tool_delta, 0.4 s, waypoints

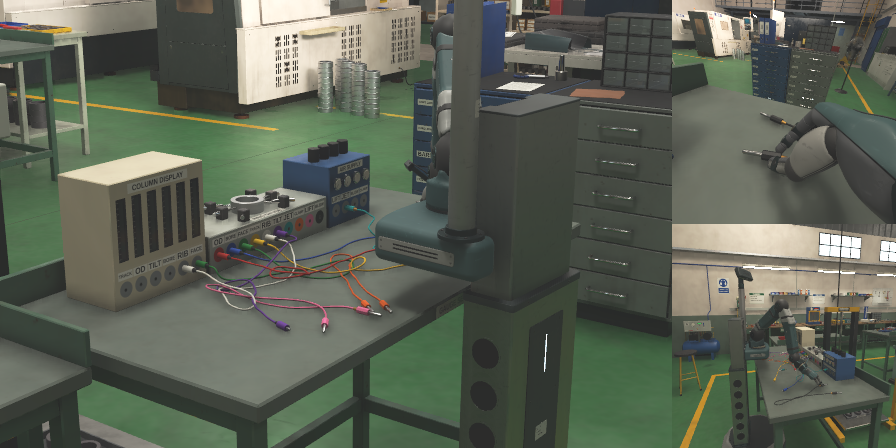R 228 747 2665, -43 80 41, 59 -9 80, 2, tips 16 34 124, 16 59 125, 7 45 63. Base. Camera 767, 0 28 96, 100 0 0

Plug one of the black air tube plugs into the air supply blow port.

R497500504500500500498t501504499i501495499m500500501
